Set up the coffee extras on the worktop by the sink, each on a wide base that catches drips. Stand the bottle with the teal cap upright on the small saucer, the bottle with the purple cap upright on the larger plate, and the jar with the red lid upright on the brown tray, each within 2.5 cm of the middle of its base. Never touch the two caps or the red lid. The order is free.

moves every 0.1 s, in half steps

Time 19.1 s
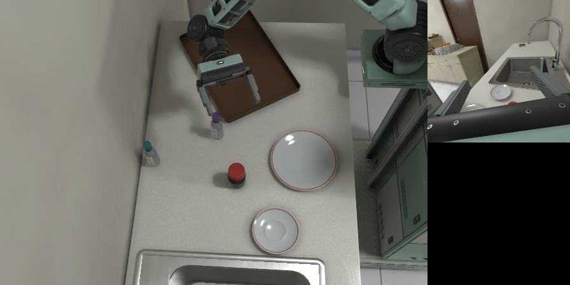C565 R502751389531507405405492469110e547691459

R502498499500500500462
R495504496503506500500
R480510493507516502500
R469516488511524502500
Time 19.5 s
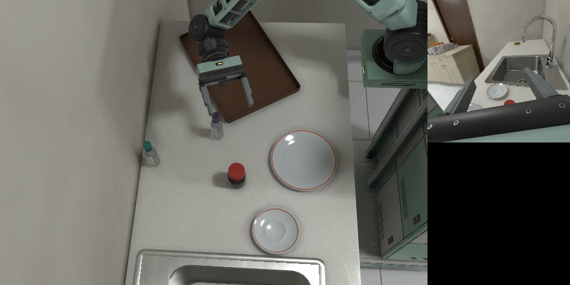C565 R499753389523510403403492476075e548691459

R463520487514532502500
R463520487516536501500
R465518489517536500500
R466516490516536498500
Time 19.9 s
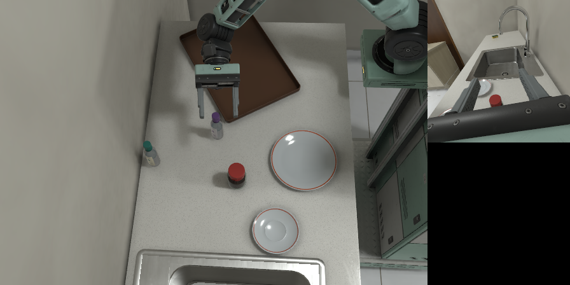C565 R491757386500521402400494499072e551687457

R467516492516536498500
R469516495516538498500
R471516494518538497500
R471514494516536495500
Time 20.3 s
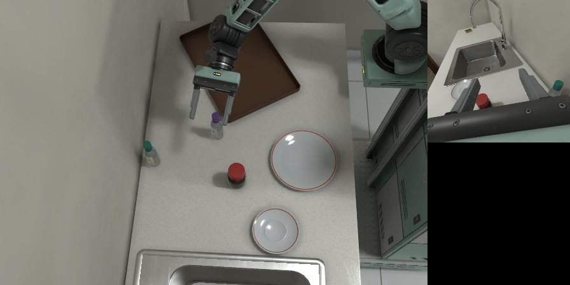C565 R484761385475532409403494525072e557681454

R472514496515536494500
R473514497514536492500
R475512496514536492500
R476512498514536492500
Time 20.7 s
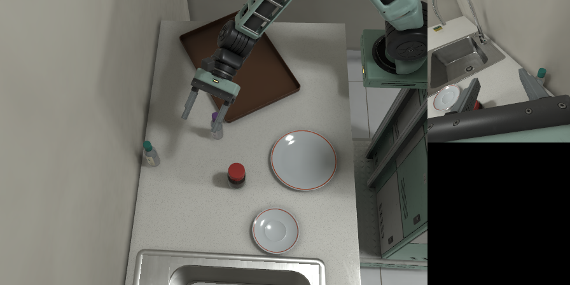C565 R479764385457541420411496546072e561678449

R476514498514536492500
R476514498513536491500
R476514498512536489500
R477512499512536489500
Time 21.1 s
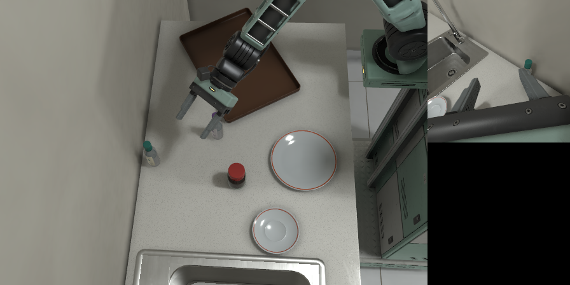C565 R473767384440553440428497569072e564676443

R477512499511536487500
R477512499509538489500
R478514501508538487500
R479514498508536487500e512506425
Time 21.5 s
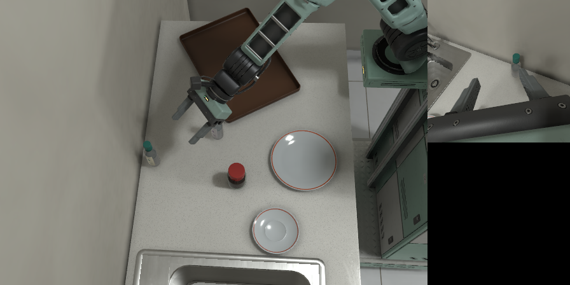C565 R468771384433562460448498585072e566676432

R478514501507536485500e511512420
R479512498507536485500e510516421
R479512498505536486500
R478514496504536485500
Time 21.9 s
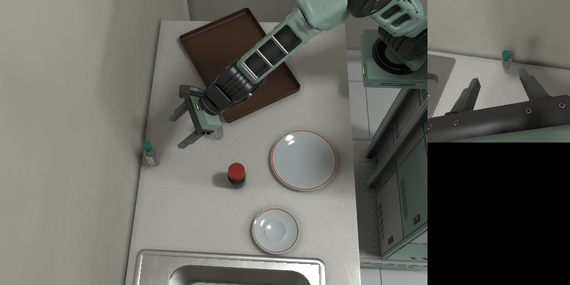C565 R463774384432571480471499596072e567679417

R476516498504536485500e480526470
R476516498501536484500e469528485
R473516497501536484500e461532494
R474518494499534486500e456536497
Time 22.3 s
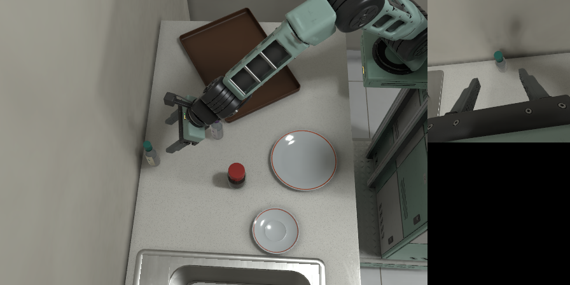C565 R457778383438579498497500600072e561685413

R472518496499530488500e458540496
R473516493500520493500e464538494
R473514490e468534496
R480510493500502500500e478522501
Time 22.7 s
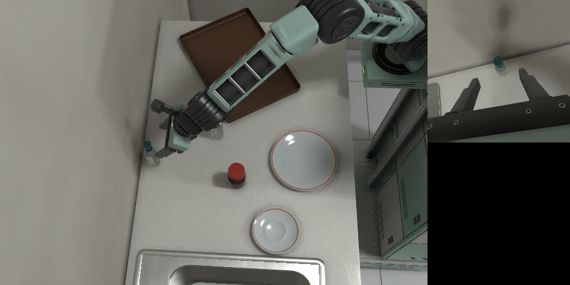C565 R451782382442581505509500600072e553692412

hold
R500498500500500500500
hold
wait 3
R504496499
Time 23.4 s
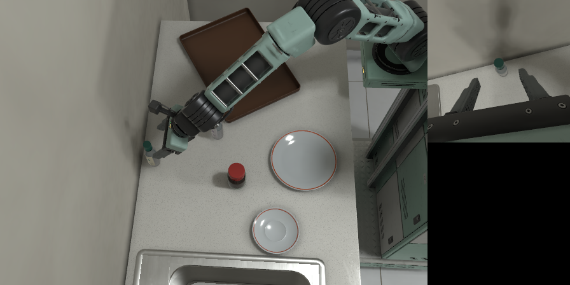C565 R450782382442582505509500600072e552694413

hold
R503496498
hold
hold
hold
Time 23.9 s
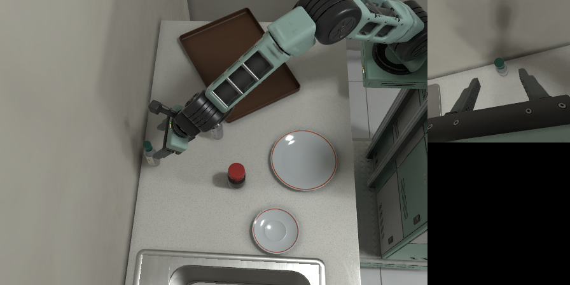C565 R451782382442582505509500600072e552694413

R491526501
R478554504
R466578508
R463580507
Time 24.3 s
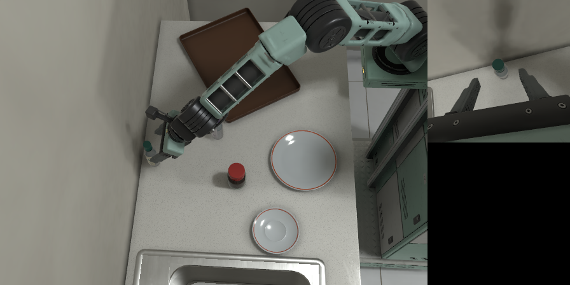C565 R446791382443582505509500600072e547700411

R469576508
R474560504
R481542504
R487528502
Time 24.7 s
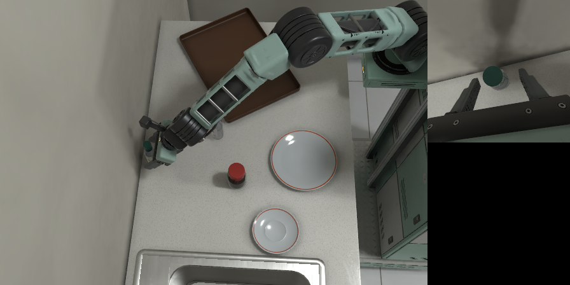C565 R440805383443582505509500600072e540712410

R496514501
R500504500
hold
hold
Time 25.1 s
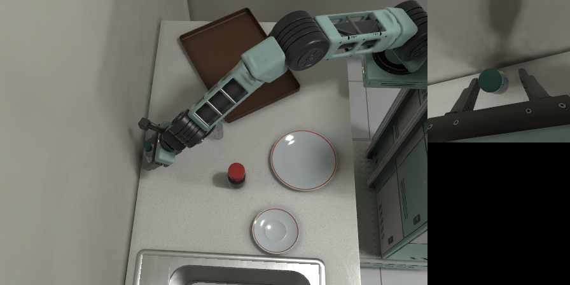C565 R439807384442582505509500600072e539713410

hold
R502498499500500500460
R502498499500500500460
R503498500500500500460
hold
R503496500500500500479
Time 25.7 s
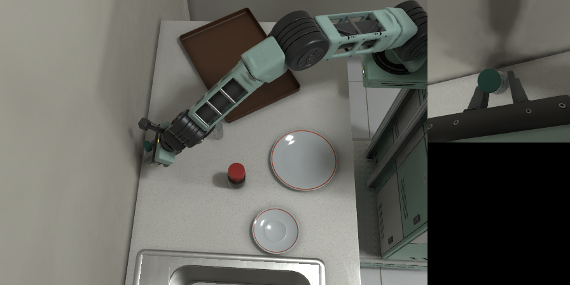C565 R439807384443582505509500600033e539713410

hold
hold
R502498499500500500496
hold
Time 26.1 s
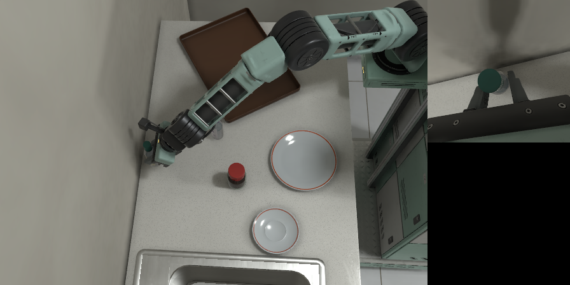C565 R439807383443582505509500600033e539713410

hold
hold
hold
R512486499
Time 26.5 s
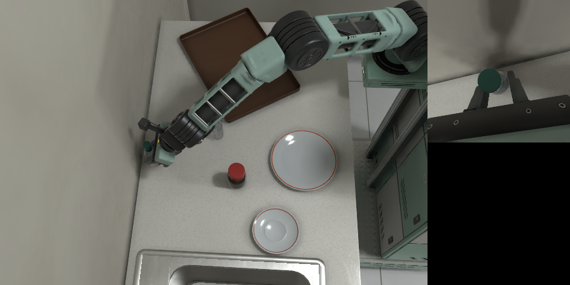C565 R439807384443582505509500600033e539714410

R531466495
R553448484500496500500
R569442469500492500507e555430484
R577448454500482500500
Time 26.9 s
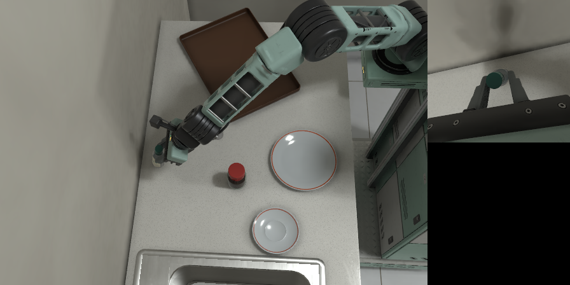C565 R448799381442582503506500600034e546703409

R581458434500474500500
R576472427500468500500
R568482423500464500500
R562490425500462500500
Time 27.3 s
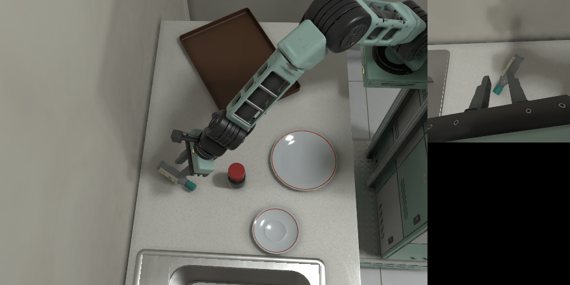C565 R464792366443581491484500599031e556693407

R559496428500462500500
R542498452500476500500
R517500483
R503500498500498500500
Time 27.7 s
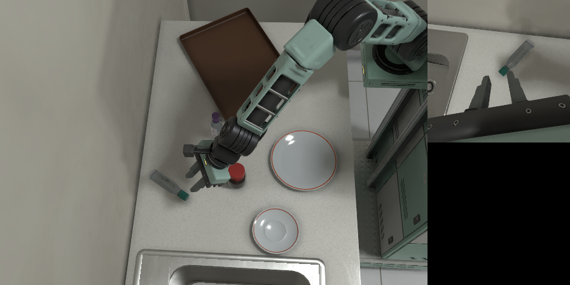C565 R472792356445581481467500594031e558691407

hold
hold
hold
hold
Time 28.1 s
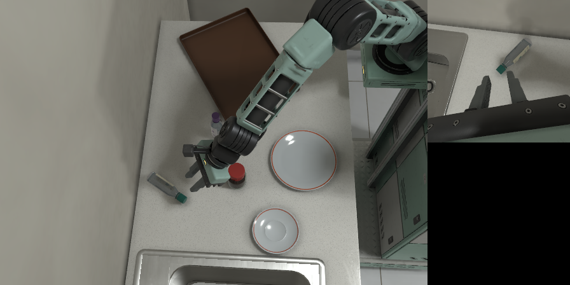C565 R472792356445581481467500594031e558691407

R502498499501498502539
R498498501508492501500
R494498502517486503500
R491500504522478504500
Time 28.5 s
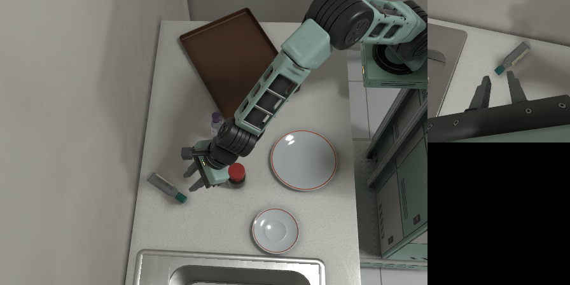C565 R471792356445582483460492591036e557692408

R491500504527474503500
R489498505527472503500
R490500503528472502500
R488500504528470502500
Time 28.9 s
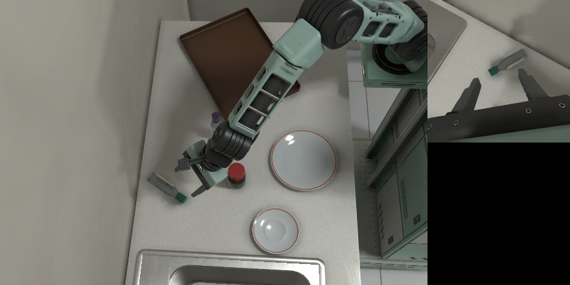C565 R468793357447584488445476580070e552694410

R488500504528470502500
R489500505528472502500
R490502503528472502500
R490502503527470500500
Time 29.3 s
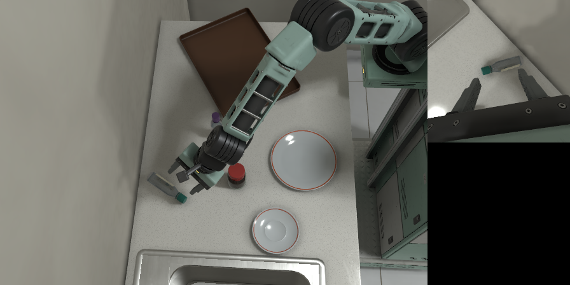C565 R465793358448585495430461560070e549698411

R491502504526470498500
R488500504528470497500
R488502504528470497500
R490504503528470497500
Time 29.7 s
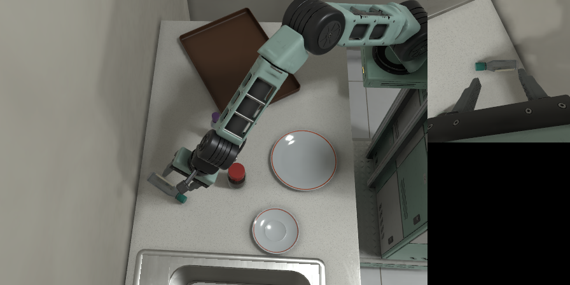C565 R462794359450587501418452531070e545702412

R491502504526470498500
R489502505528470497500
R489502505526470496500
R490504503526470496500
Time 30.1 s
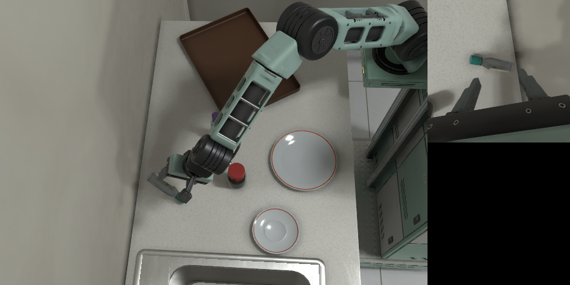C565 R460795360451587506413451506070e542707411

R490502503525472494500e492522489
R490502503525470494500
R491502504525470494500
R491504504527470493500
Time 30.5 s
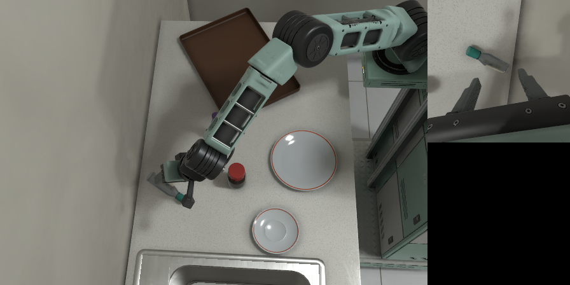C565 R457796361453587513413457475070e540711410

R491504504527470493500
R491504504526468491500
R491504504526470491500
R491504504525470490500
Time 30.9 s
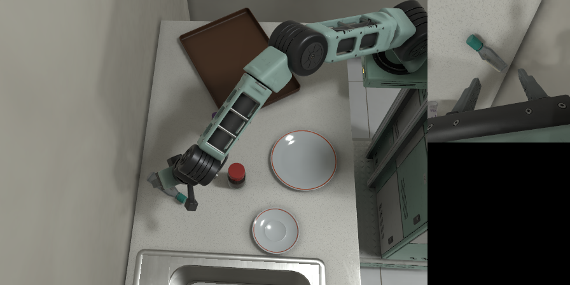C565 R455797362455587520419470450070e538717408

R491504501525470490500
R491504504525470490500
R492506503525470490500
R492506503523470488500
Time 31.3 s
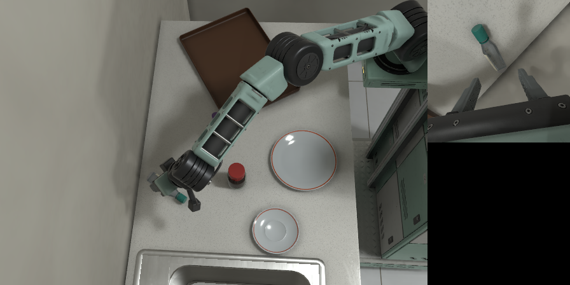C565 R453799362458587525431487429070e536723405

R492504503522472489500
R492502503517478490500
R497502502512484493500
hold
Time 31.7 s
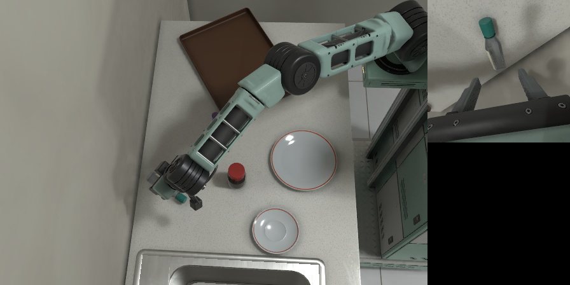C565 R451800363459587529442499419070e536729403

R503498500502498499500
hold
R502498499500500500500
hold
R500510500
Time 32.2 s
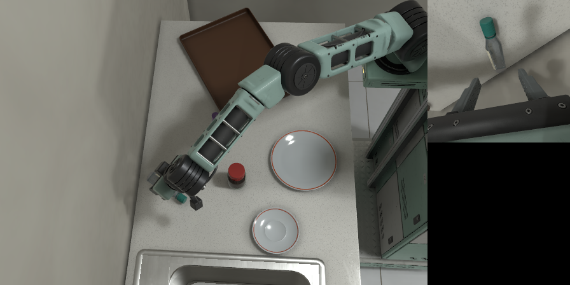C565 R451800363459587529442500419070e536730403

R500532503
R498550504
R496556505
R497554502
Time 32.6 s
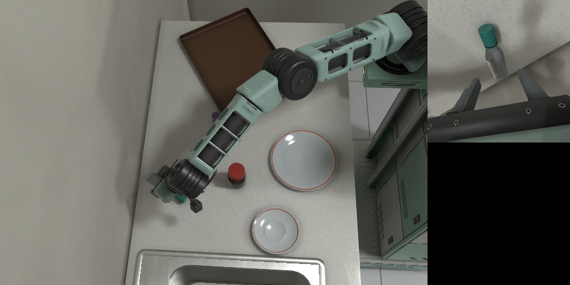C565 R450807363460587529442500419070e534735402

R498548501
R498536501
R500524503
R501514502
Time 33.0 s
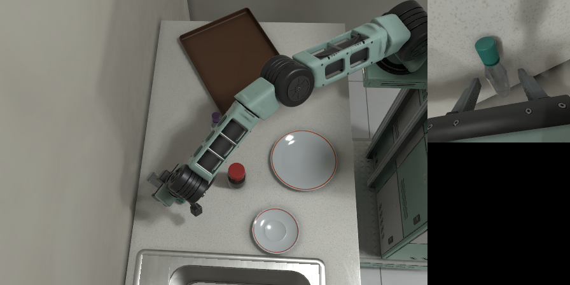C565 R449817364459587529442500419070e534741402

hold
hold
hold
R500498500500500500461
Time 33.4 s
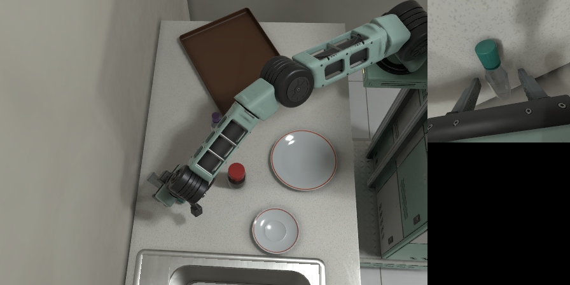C565 R449818364459587529442500419070e533741401

hold
hold
hold
hold
